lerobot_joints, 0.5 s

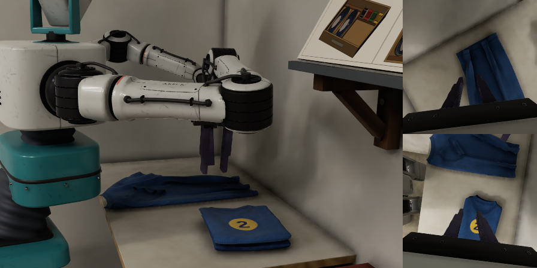R joints 90 52 -80 121 -84 89 -8, 392 -161 158, 4 17 -99, 98 -22 0, 38. L joints 104 20 -115 78 100 -73 26, 561 131 88, 11 6 -99, -48 -87 -11, 39. Torso joints 338. Base. Camera -223 -1137 489, 50 84 -21, 86 -51 2
{"right_j1.pos": 89.8, "right_j2.pos": 52.0, "right_j3.pos": -79.7, "right_j4.pos": 120.6, "right_j5.pos": -83.7, "right_j6.pos": 89.0, "right_j7.pos": -8.3, "right_grip.pos": 30, "left_j1.pos": 103.7, "left_j2.pos": 20.4, "left_j3.pos": -115.0, "left_j4.pos": 78.2, "left_j5.pos": 99.6, "left_j6.pos": -72.7, "left_j7.pos": 25.6, "left_grip.pos": 31, "t1.pos": 338.0, "forward.pos": 0.0, "left.pos": 0.0, "turn_left.pos": 0.0}

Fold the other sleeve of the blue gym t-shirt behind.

{"right_j1.pos": 89.8, "right_j2.pos": 52.0, "right_j3.pos": -79.7, "right_j4.pos": 120.6, "right_j5.pos": -83.7, "right_j6.pos": 89.0, "right_j7.pos": -8.2, "right_grip.pos": 30, "left_j1.pos": 106.1, "left_j2.pos": 23.5, "left_j3.pos": -117.7, "left_j4.pos": 83.4, "left_j5.pos": 101.3, "left_j6.pos": -78.7, "left_j7.pos": 16.6, "left_grip.pos": 31, "t1.pos": 337.9, "forward.pos": -0.1, "left.pos": 0.0, "turn_left.pos": 0.0}
